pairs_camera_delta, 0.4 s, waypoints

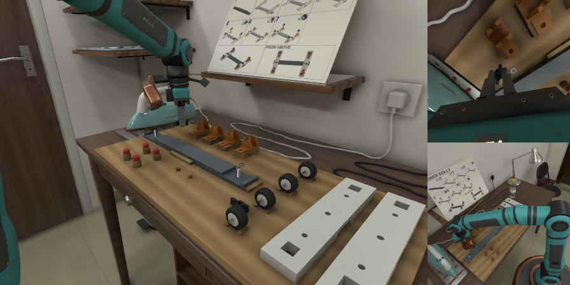R -109 -70 854, 2 92 39, 25 37 -89, 16. Camera 1084, -2 -92 -38

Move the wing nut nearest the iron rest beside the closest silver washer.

position x=+21 y=+43 z=-53 rotation rx=-0.9 ry=-14.1 rz=-6.1 grip=-16
